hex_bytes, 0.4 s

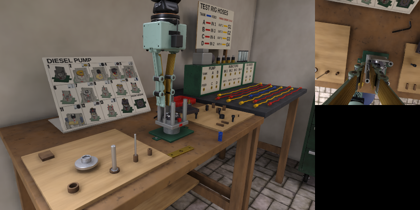R 23 158 661, 0 100 0, 72 0 70, 16. Camera 283, 0 26 97, 100 -1 0

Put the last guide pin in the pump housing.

7B8755658800800800E45
